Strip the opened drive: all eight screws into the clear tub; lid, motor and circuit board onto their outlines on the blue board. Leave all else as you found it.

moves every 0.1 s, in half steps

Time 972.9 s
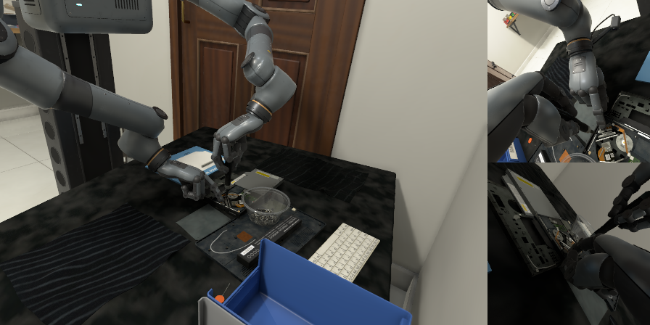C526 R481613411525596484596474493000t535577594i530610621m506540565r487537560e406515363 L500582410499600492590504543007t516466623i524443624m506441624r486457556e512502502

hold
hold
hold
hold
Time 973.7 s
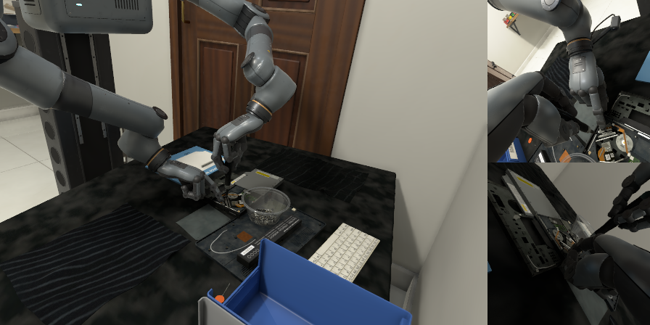C526 R481613411525596484596474493000t535577594i530610621m506540565r487537560e406515363 L500582410499600492590504543007t516466623i524443624m506441624r486457556e512502502

hold
hold
hold
hold
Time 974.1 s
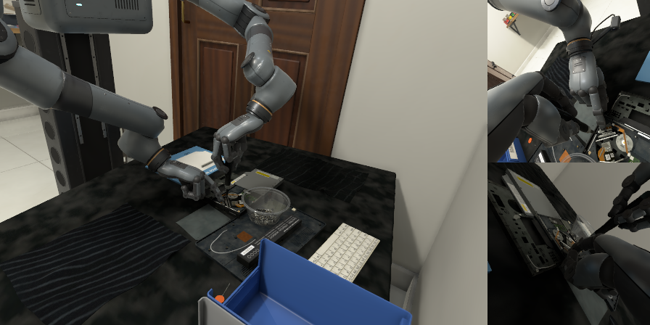C526 R481613411525596484596474493000t535577594i530610620m506540565r487537560e406515363 L500582410499600492590504543007t516466623i524443624m506441624r486457556e512502502

hold
hold
hold
hold
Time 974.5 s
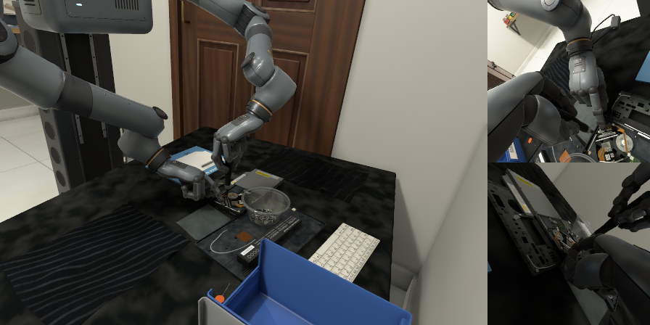C526 R481613411525596484596474493000t535577594i530610620m506540565r487537560e406515363 L500582410499600492590504543007t516466623i524443624m506441624r486457556e512502502

hold
hold
R499500499
hold
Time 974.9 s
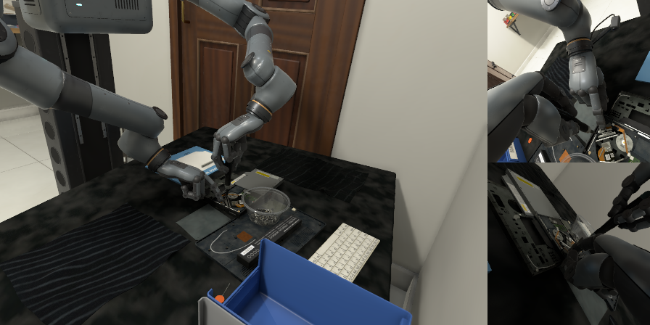C526 R481613411525596484596474493000t535577594i530610620m506540565r487537560e406515362 L500582410499600492590504543007t516466623i524443624m506441624r486457556e512502502

R499500499
hold
hold
hold
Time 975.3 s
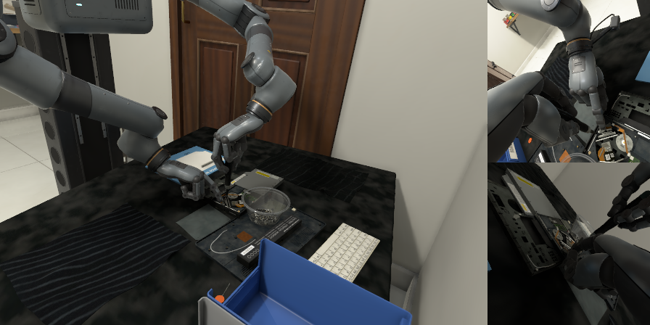C526 R481613411525596484596474493000t535577594i530610620m506540565r487537560e406515362 L500582410499600492590504543007t516466623i524443624m506441624r486457556e512502502

Lt505464483
hold
hold
hold
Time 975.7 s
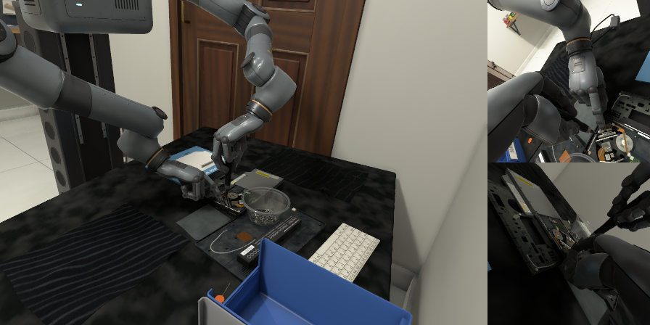C526 R481613411525596484596474493000t535577594i530610620m506540565r487537560e406515362 L500582410499600492590504543007t516466623i524443624m506441624r486457556e512502502

hold
hold
hold
hold
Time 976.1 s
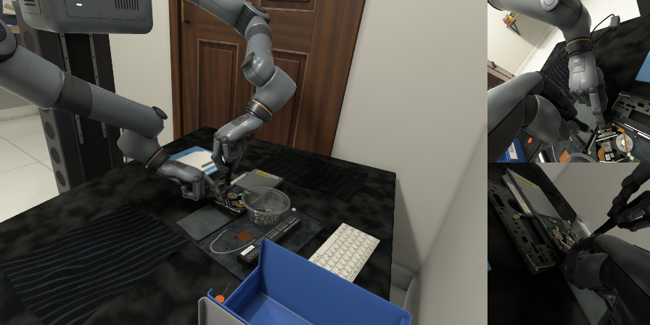C526 R481613411525596484596474493000t535577594i530610620m506540565r487537560e406515362 L500582410499600492590504543007t516466623i524443624m506441624r486457556e512502502

hold
hold
hold
hold
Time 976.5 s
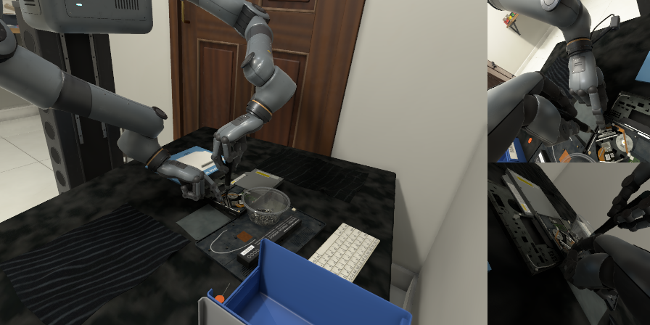C526 R481613411525596484596474493000t535577594i530610620m506540565r487537560e406515362 L500582410499600492590504543007t516466623i524443624m506441624r486457556e512502502

hold
hold
hold
hold
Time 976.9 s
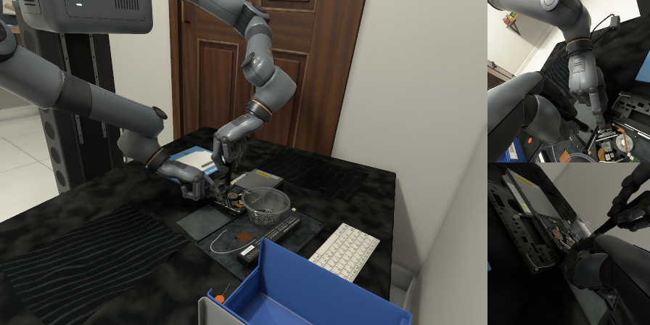C526 R481613411525596484596474493000t535577594i530610620m506540565r487537560e406515362 L500582410499600492590504543007t516466623i524443624m506441624r486457556e512502502

hold
hold
Ri500500501
L500500503
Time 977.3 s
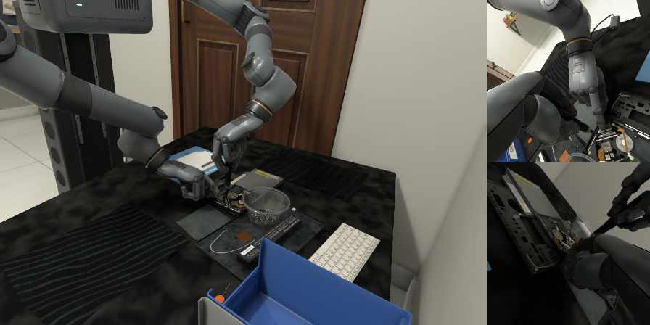C526 R481613411525596484596474493000t535577594i530611621m506540565r487537560e406515362 L500582410499600492590504543007t516466623i524443624m506441624r486457556e512502502

R499500501 L502504518
R500498503i500498501 L505510535503500500500
R500498503i500497501 L503514531
L502516513
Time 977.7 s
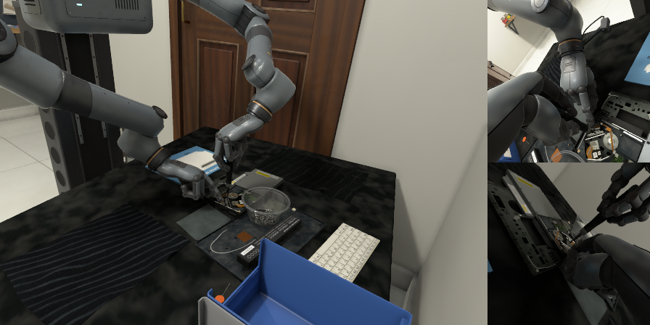C526 R481612411525596484596474493000t535577594i529608622m506540565r487537560e406515362 L501585416499600493590504543007t516466623i524443624m506441624r486457556e512502506

Ri500498500 L500516503
Ri500501499 L500514500
L499508499
Ri500502499 L497504500
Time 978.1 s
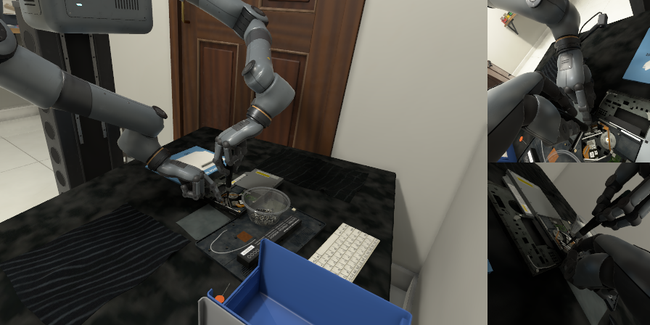C526 R481612411525596484596474493000t535577594i529609621m506540565r487537560e406515362 L500587415499600493590504543007t516466623i524443624m506441624r486457556e511503506

L497500500
L497500500
L496498499
hold
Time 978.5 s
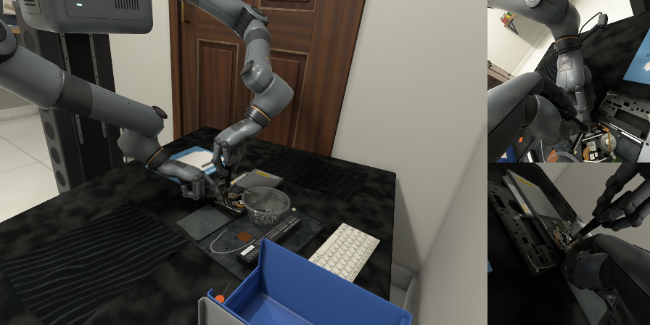C526 R481612411525596484596474493000t535577594i529610621m506540565r487537560e406515362 L500587415499600493590504543007t516466623i524443624m506441624r486457556e511503506

L497500500
hold
hold
hold
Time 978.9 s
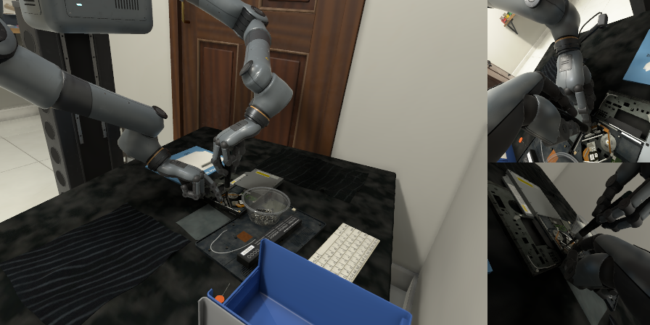C526 R481612411525596484596474493000t535577594i529610621m506540565r487537560e406515362 L499587415499600493590504543007t516466623i524443624m506441624r486457556e511503506

hold
L497500500
L496500499
hold
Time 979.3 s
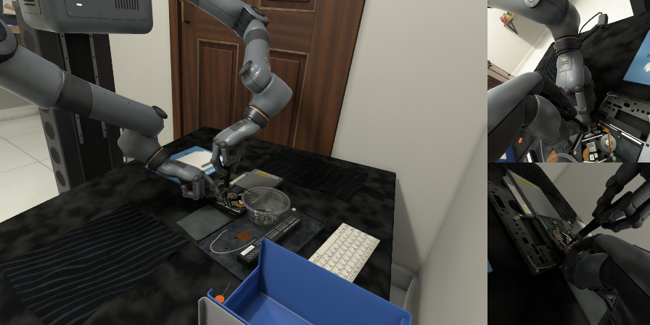C526 R481612411525596484596474493000t535577594i529610621m506540565r487537560e406515362 L499588415499600493590504543007t516466623i524443624m506441624r486457556e511503506

hold
hold
hold
hold
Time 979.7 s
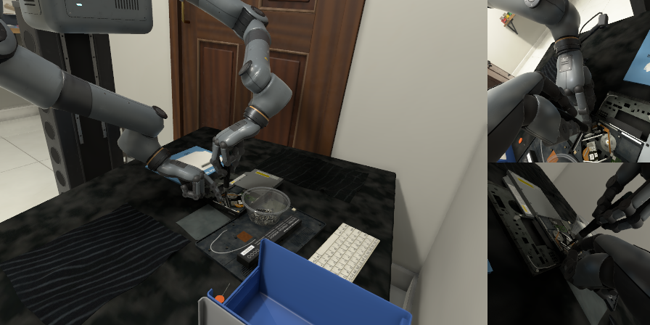C526 R481612411525596484596474493000t535577594i529610621m506540565r487537560e406515362 L499588415499600493590504543007t516466623i524443624m506441624r486457556e511503506

hold
hold
hold
hold
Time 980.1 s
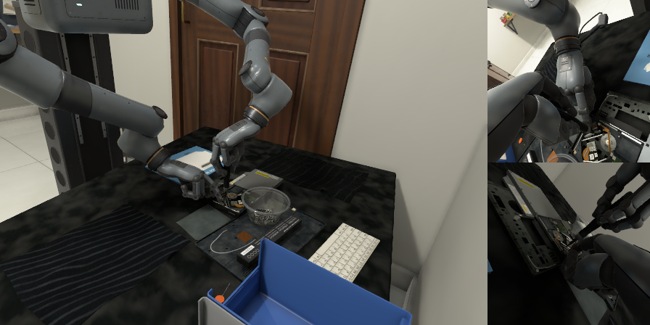C526 R481612411525596484596474493000t535577594i529610621m506540565r487537560e406515362 L499588415499600493590504543007t516466623i524443624m506441624r486457556e511503506

hold
hold
hold
hold
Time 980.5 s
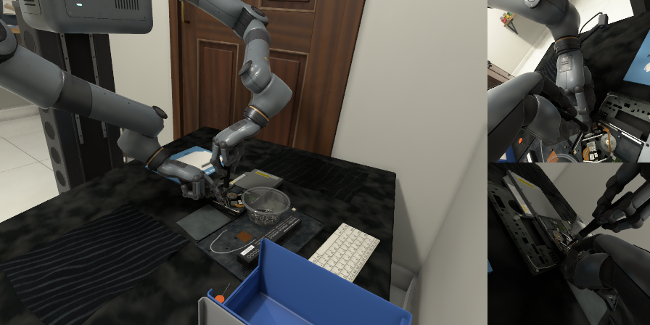C526 R481612411525596484596474493000t535577594i529610621m506540565r487537560e406515362 L499587415499600493590504543007t516466623i524443624m506441624r486457556e511503506

hold
Lt506464482
hold
hold
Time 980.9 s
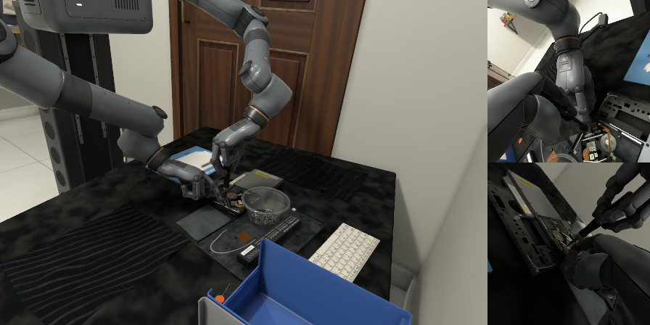C526 R481612411525596484596474493000t535577594i529610621m506540565r487537560e406515362 L499587415499600493590504543007t516466623i524443624m506441624r486457556e511503506

hold
hold
hold
hold
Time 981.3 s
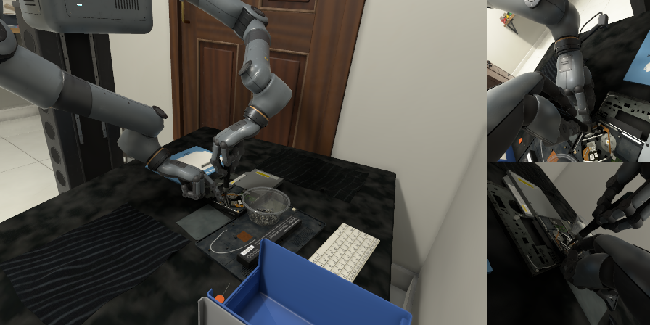C526 R481612411525596484596474493000t535577594i529610621m506540565r487537560e406515362 L499588415499600493590504543007t517466623i524443624m506441624r486457556e511503506

L501498501
L503496500
L503488500
L504480499
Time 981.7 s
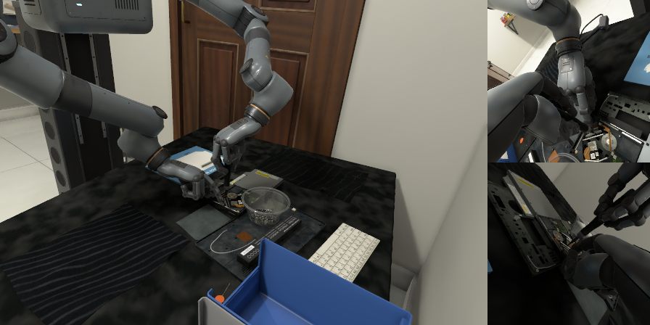C526 R481612411525596484596474493000t535577594i529610621m506540565r487537560e406515362 L500586415499600493590504543007t517466623i524443624m506441624r486457556e511503506

L501478490e507486493
R500502500 L498482479
R500504500 L493490473
L488498475
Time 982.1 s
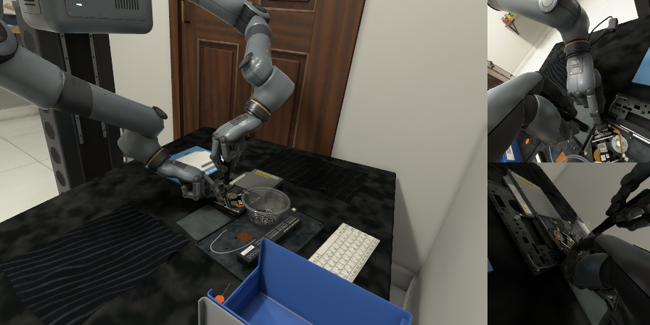C526 R481613411525596484596474493000t535577594i530610621m506540565r487537560e406515363 L499583411499600493590504543007t517466623i524443624m506441624r486457556e512501503

R499502501 L491500486
L496500496
R500502500
hold
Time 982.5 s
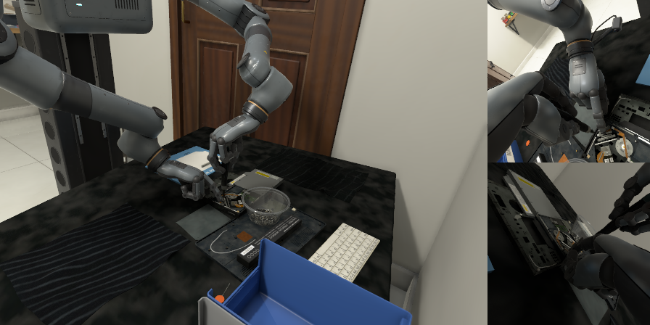C526 R481613411525596484596474493000t535577594i530611620m506540565r487537560e406516363 L498583410499600493590504543007t517466623i524443624m506441624r486457556e511502502

R500502500
hold
hold
hold
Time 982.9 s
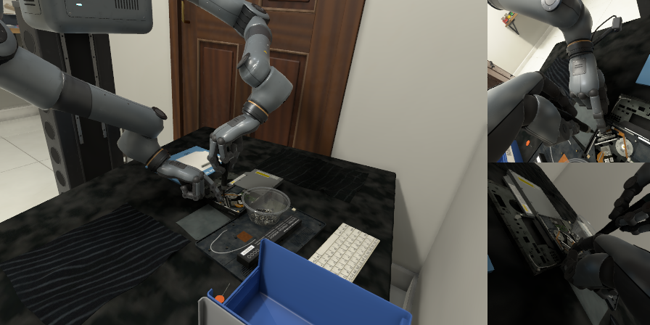C526 R481613411525596484596474493000t535577594i530611620m506540565r487537560e406516363 L498583410499600493590504543007t517466623i524443624m506441624r486457556e512502502

hold
Ri500498501
hold
hold
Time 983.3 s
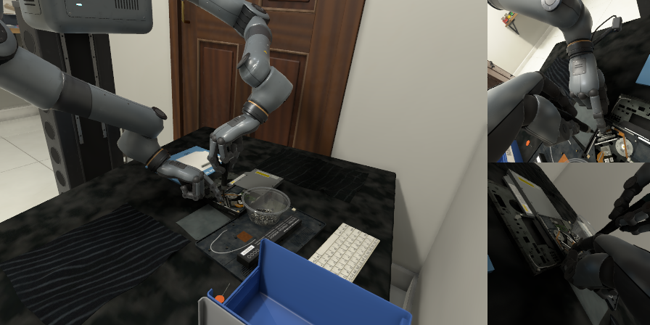C526 R481613411525596484596474493000t535577594i530611621m506540565r487537560e406516363 L498583410499600493590504543007t517466623i524443624m506441624r486457556e511502502

hold
hold
hold
hold
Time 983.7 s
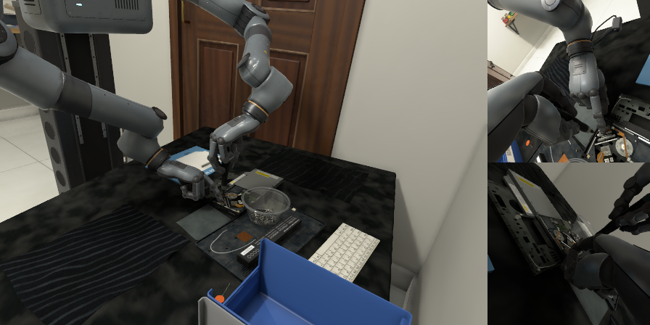C526 R481613411525596484596474493000t535577594i530611621m506540565r487537560e406516363 L498583410499600493590504543007t517466623i524443624m506441624r486457556e511502502

Ri500498501
hold
hold
hold
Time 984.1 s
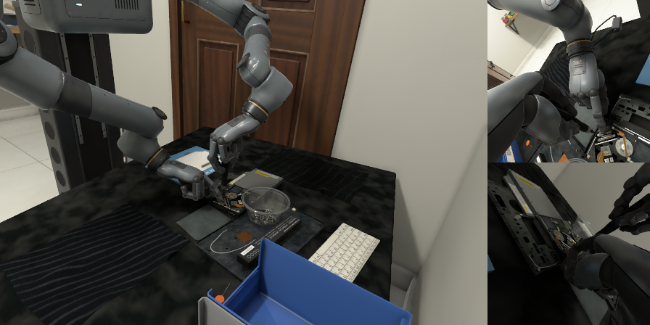C526 R481613411525596484596474493000t535577594i530610621m506540565r487537560e406516363 L498583410499600493590504543007t517466623i524443624m506441624r486457556e511502502

Ri500498500
hold
hold
hold
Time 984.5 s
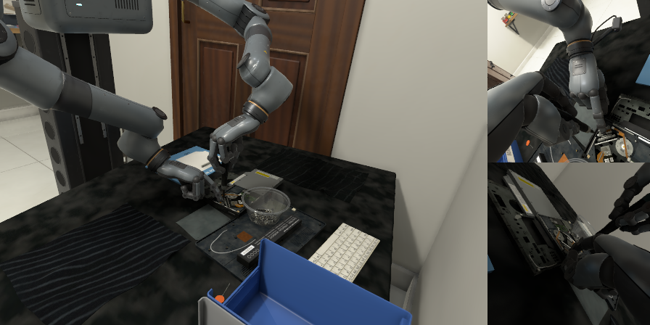C526 R481613411525596484596474493000t535577594i530611620m506540565r487537560e406516363 L498583410499600493590504543007t517466623i524443624m506441624r486457556e511502502

Ri500497501
hold
hold
hold
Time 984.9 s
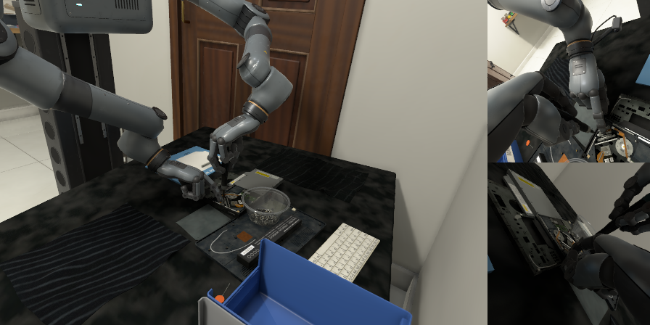C526 R481613411525596484596474493000t535577594i530610620m506540565r487537560e406516363 L498583410499600493590504543007t517466623i524443624m506441624r486457556e511502502

Ri500497502
Ri500496502
Ri500497502
Ri500497501
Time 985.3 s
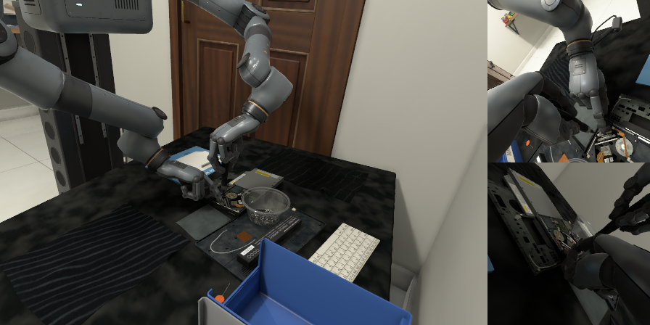C526 R481613411525596484596474493000t535577594i529610621m506540565r487537560e406516363 L498583410499600493590504543007t517466623i524443624m506441624r486457556e511502502

hold
Ri500499500 L501498499500532503500
Ri500498500 L504498499499576504500
L506500494499602507500
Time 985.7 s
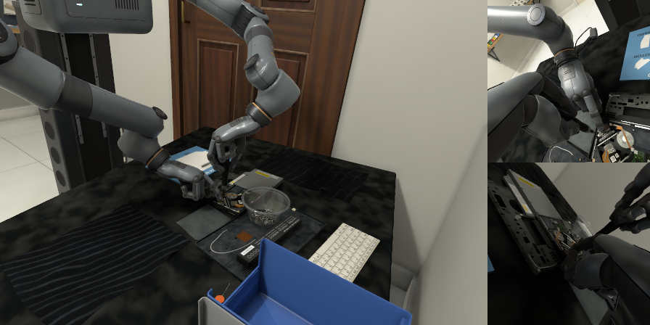C526 R481613411525596484596474493000t535577594i530610621m506540565r487537560e406516363 L498583410496600494598505518007t517466623i524443624m506441624r486457556e510502494

L507504493501608507500e466492366
L506504494500610506500e455488369
Ri500497501 L506502497497610503500e451490390
L501502499496610501500
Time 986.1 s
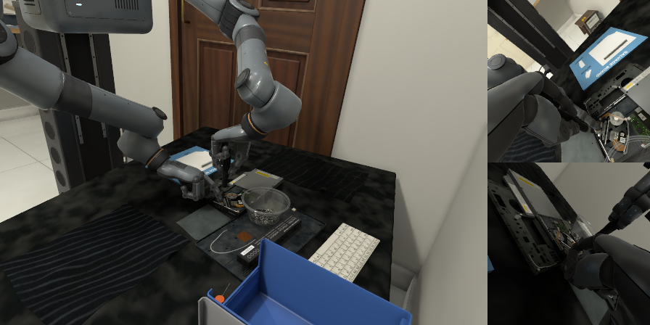C526 R481613411525596484596474493000t535577594i530610620m506540565r487537560e406516363 L500584409489599500574508433007t517466623i524443624m506441624r486457556e502501468

Ri500497502 L500504497496610499500
L499506499496588496500
L496506501497556494500e498490490
L499506501497528494500
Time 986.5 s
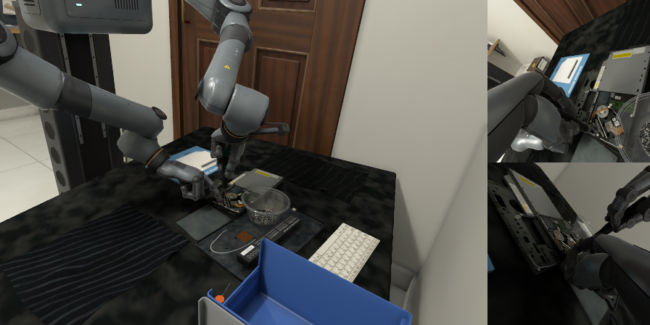C526 R480613411525596484596474493000t535577594i529610621m506540565r487537560e406516363 L500585409492600503527505404007t517466623i524443624m506441624r486457556e497500461

Ri500498500
Ri500499500 L500502500
L500502500
Ri500498501
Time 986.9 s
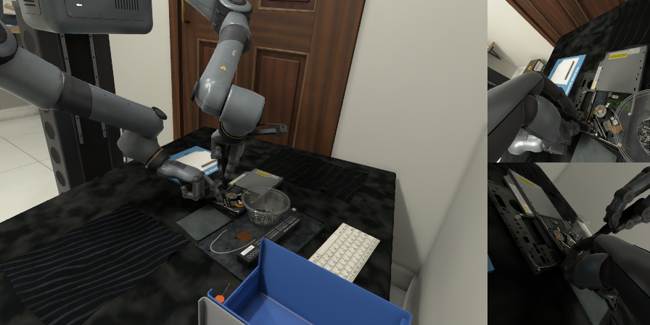C526 R481613411525596484596474493000t535577594i530610621m506540565r487537560e406516363 L500586409493600502526504403007t517466623i524443624m506441624r486457556e497500461

hold
hold
hold
hold
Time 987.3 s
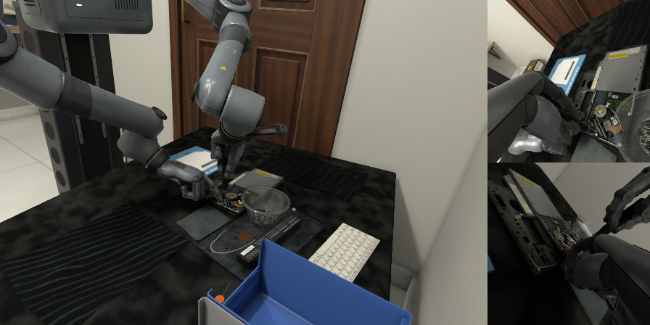C526 R481613411525596484596474493000t535577594i529610621m506540565r487537560e406516363 L500586409493600502526504403007t517466623i524443624m506441624r486457556e497500461

hold
hold
hold
L500496500
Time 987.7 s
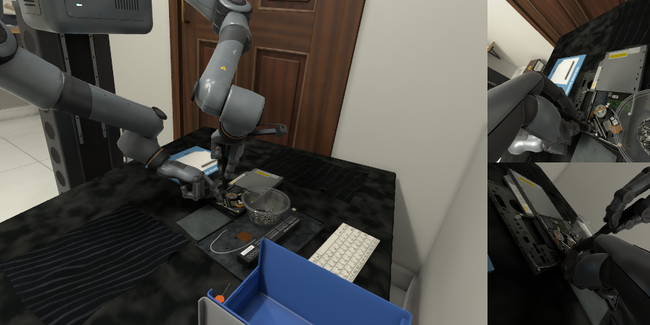C526 R481613411525596484596474493000t535577594i529610621m506540565r487537560e406516363 L500586409493600502526504403007t517466623i524443624m506441624r486457556e497500461

Ri500499500 L500492500
L499494499
L500498497
L500504497
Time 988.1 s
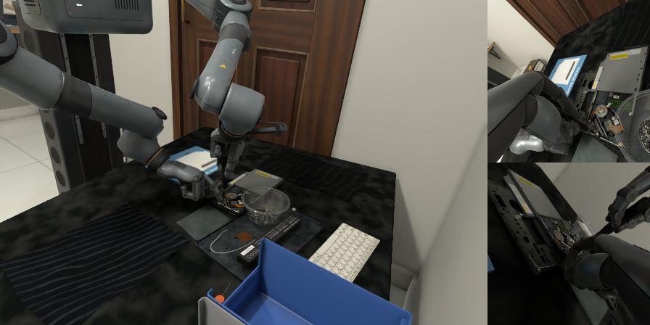C526 R481613411525596484596474493000t535577594i530610620m506540565r487537560e406516363 L500585409493600502526504403007t517466623i524443624m506441624r486457556e498499461

L500506500
Ri500498501
L500502500
hold
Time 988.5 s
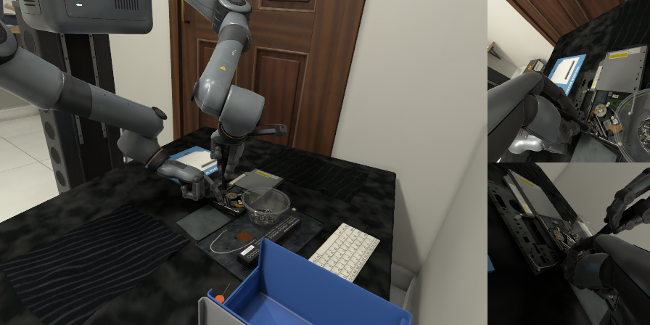C526 R481613411525596484596474493000t535577594i530610620m506540565r487537560e406516363 L500586409493600502526504403007t517466623i524443624m506441624r486457556e497500461

hold
L500496500
L500492500
L500498500
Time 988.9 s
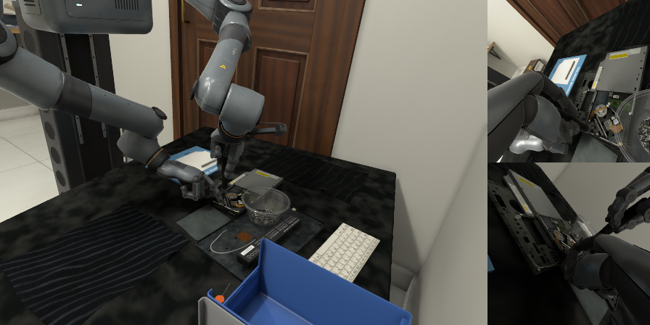C526 R481613411525596484596474493000t535577594i530610621m506540565r487537560e406516363 L499585409493600502526504403007t517466623i524443624m506441624r486457556e497499461

Ri500498501 L500504500
hold
L500502500
hold
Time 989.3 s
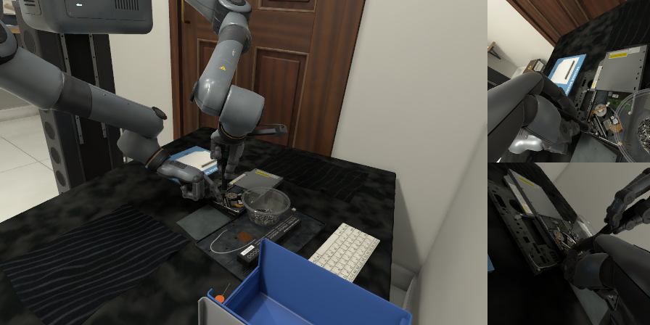C526 R481613411525596484596474493000t535577594i530610621m506540565r487537560e406516363 L500586409493600502526504403007t517466623i524443624m506441624r486457556e497500461

hold
hold
Ri500498500
hold
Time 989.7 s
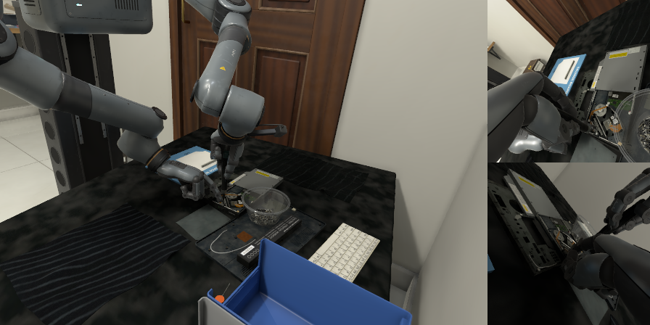C526 R481613411525596484596474493000t535577594i530610620m506540565r487537560e406516363 L500586409493600502526504403007t517466623i524443624m506441624r486457556e497500460

hold
hold
Ri500497501 L501496499
L501494499
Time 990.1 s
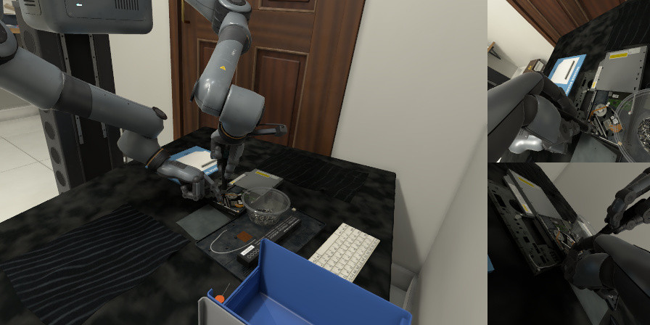C526 R481613411525596484596474493000t535577594i530610620m506540565r487537560e406516363 L500585408493600502526504403007t517466623i524443624m506441624r486457556e497500460

Ri500496501 L500498500
Ri500496502 L500504500
Ri500496502
hold
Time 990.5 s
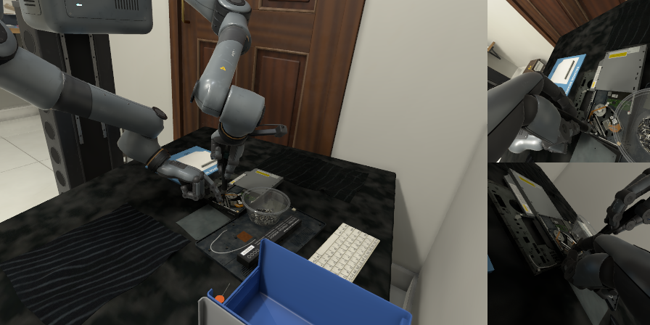C526 R481613411525596484596474493000t535577594i529609621m506540565r487537560e406516363 L500586408493600502526504403007t517466623i524443624m506441624r486457556e497500460

Ri500498501
hold
Ri500499501
hold
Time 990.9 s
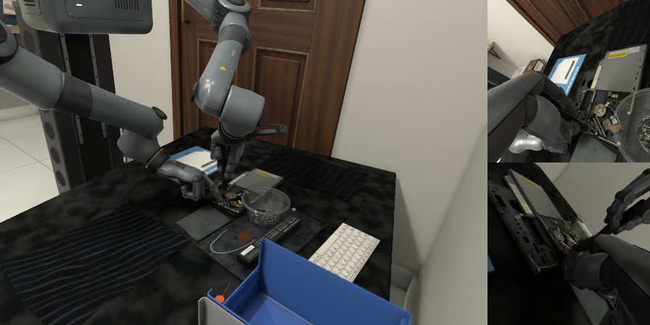C526 R481613411525596484596474493000t535577594i529609621m506540565r487537560e406516363 L500586408493600502526504403007t517466623i524443624m506441624r486457556e497500460

Ri500499500
Ri500499500
hold
hold
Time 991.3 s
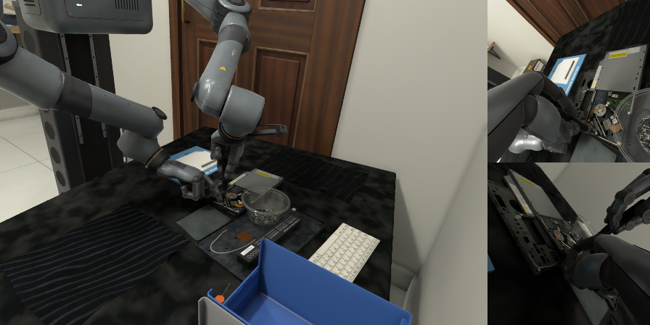C526 R481613411525596484596474493000t535577594i530610621m506540565r487537560e406516363 L500586408493600502526504403007t517466623i524443624m506441624r486457556e497500460

L500496500
L499494501
L499498501
L500504500
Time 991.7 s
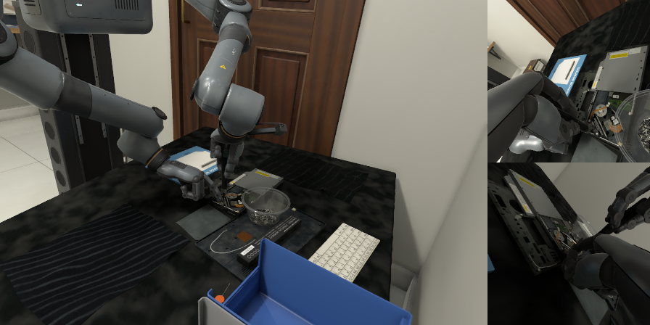C526 R481613411525596484596474493000t535577594i530610621m506540565r487537560e406516363 L499585409493600502526504403007t517466623i524443624m506441624r486457556e497500461

hold
Ri500499500
hold
hold
